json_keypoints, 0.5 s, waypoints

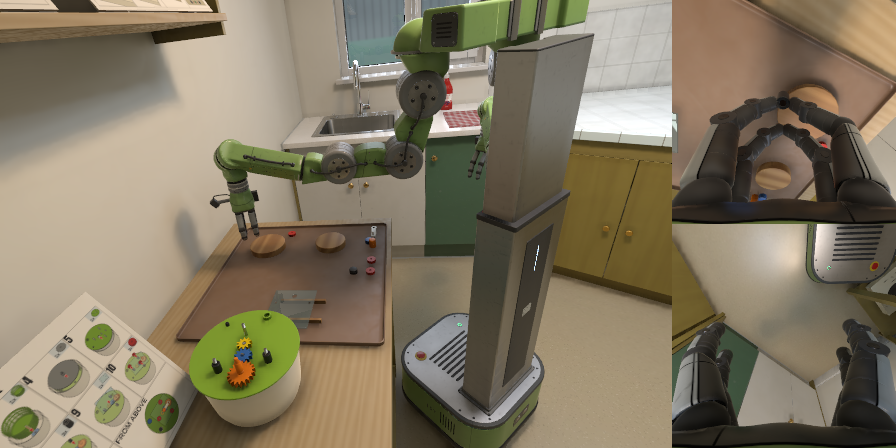R 251 -384 35, 0 0 -100, 0 100 0, 126, tips 18 -74 147, 18 74 147, -18 74 147, -18 -74 147. L 420 599 103, 1 1 -100, 93 -38 0, 9, tips 18 11 146, 18 -14 146, -18 -6 147, -18 5 147. Base. Camera -554 905 647, 73 -47 -49, -59 -80 -12
{"right": {"points": [251.5, -384.0, 154.9, 251.3, -457.1, 35.0, 251.4, -311.0, 34.9], "thumb": [18.4, -73.9, 146.7], "index": [18.4, 73.7, 146.7], "middle": [-18.4, 73.7, 146.7], "ring": [-18.4, -73.7, 146.7]}, "left": {"points": [419.7, 598.1, 223.3, 433.8, 593.4, 103.4, 406.9, 604.4, 103.3], "thumb": [18.2, 11.1, 146.0], "index": [18.4, -14.0, 146.1], "middle": [-18.4, -6.0, 147.1], "ring": [-18.4, 5.1, 146.8]}, "base": [0.0, 0.0, 0.000]}

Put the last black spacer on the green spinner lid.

{"right": {"points": [251.3, -384.3, 154.9, 251.1, -457.3, 34.9, 251.1, -311.2, 35.0], "index": [18.4, 73.6, 146.7], "middle": [-18.4, 73.6, 146.7], "ring": [-18.4, -73.6, 146.7]}, "left": {"points": [291.3, 659.4, 265.3, 300.2, 661.6, 145.3, 280.6, 657.6, 145.4], "thumb": [18.1, 4.1, 143.2], "index": [18.4, -2.7, 142.0], "middle": [-18.4, 7.2, 141.2], "ring": [-18.4, -7.3, 140.9]}, "base": [0.1, -0.1, 0.000]}
